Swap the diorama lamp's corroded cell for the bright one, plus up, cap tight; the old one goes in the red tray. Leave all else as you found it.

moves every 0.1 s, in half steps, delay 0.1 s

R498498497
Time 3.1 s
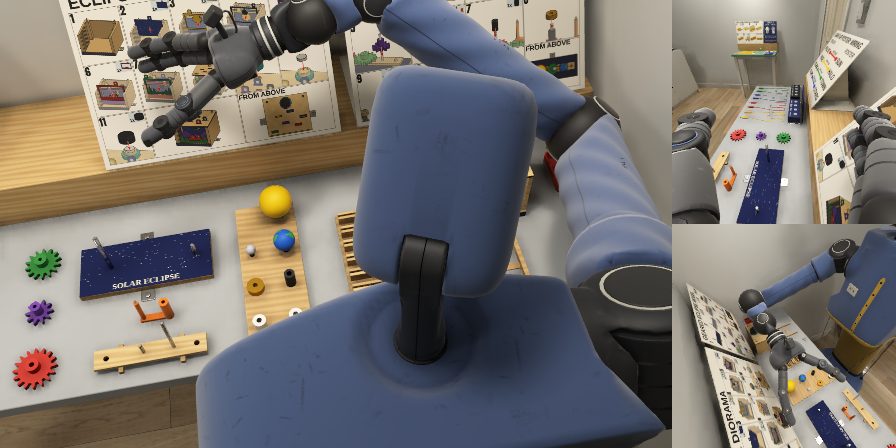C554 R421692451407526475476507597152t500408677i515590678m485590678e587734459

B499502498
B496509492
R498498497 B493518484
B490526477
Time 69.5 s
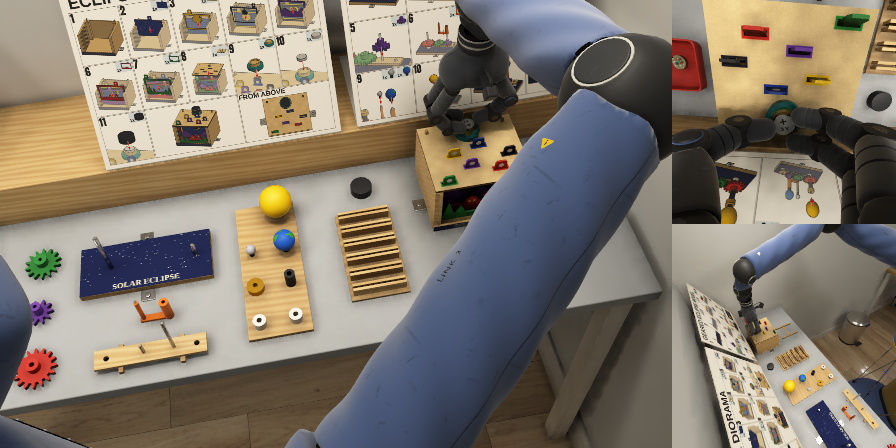C554 R543741476500600501401500484012t500480659i515516660m485513660e557625370

hold
Rt500503498i500497499m500498499
Rt500501500i500499500m500499500
Rt500499500i500501500m500501500
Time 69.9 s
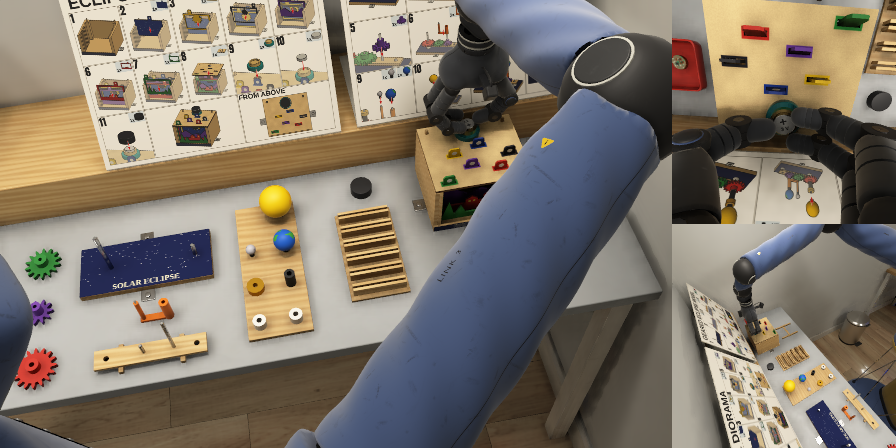C554 R543741476500600501401500484012t500480659i515516660m485513660e557625370

Rt500497500i500503500m500503500
Rt500496500i500504500m500504500
Rt500492500i500508500m500511500
Rt500494500i500508500m500511500
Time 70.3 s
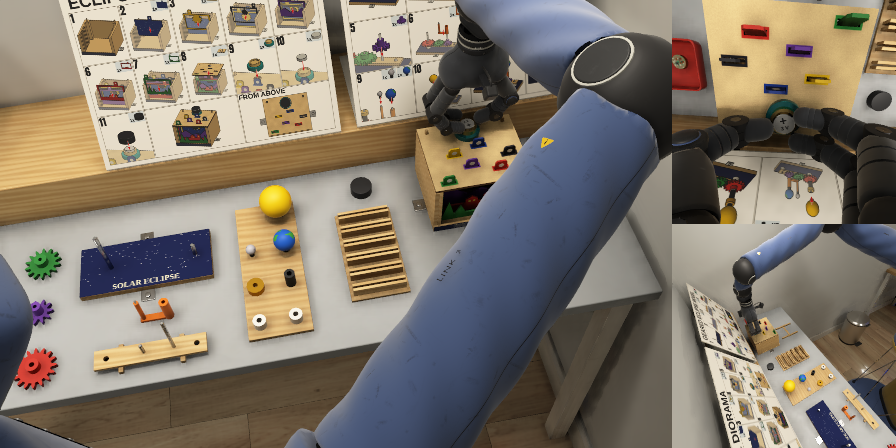C554 R543741476500600501401500484022t500475659i515521660m485518660e557625370

hold
Rt500499500
hold
hold
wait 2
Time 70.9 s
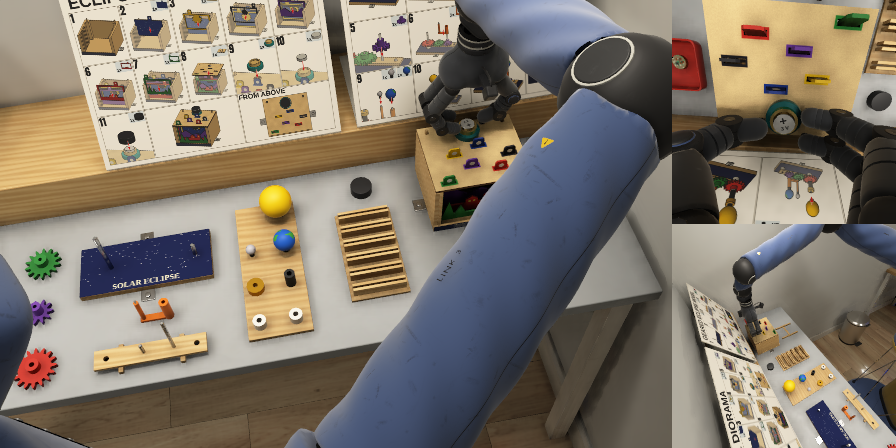C554 R543741476500600501401500484032t500471659i515526660m485527660e557625370

R498490497
R498480497
R499466498
R497456500
R497456500
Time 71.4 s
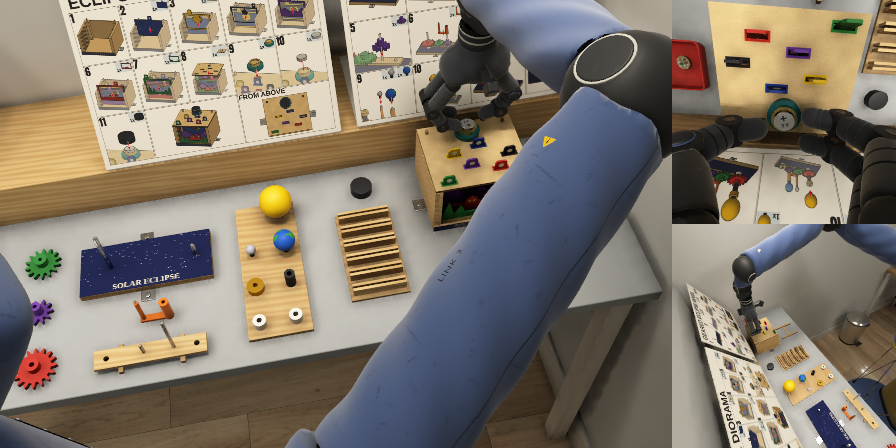C554 R543736476500600501401500484032t500471659i515526660m485527660e557622369

R497464500
R497480500
R496492498
hold
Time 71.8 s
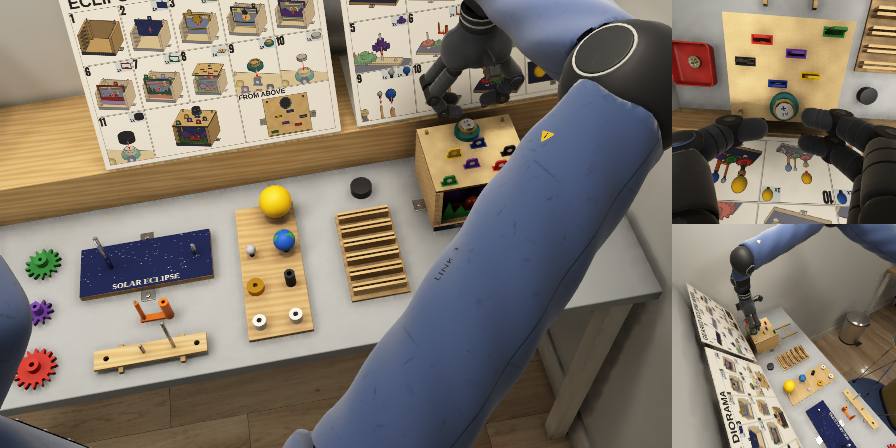C554 R543731476500600501401500484032t500471659i515526660m485527660e556619368

hold
Rm500501501
Rt500492508i500508507m500508507
Rt500474518i500530518m500529518
Rt500453518i500545518m500544518
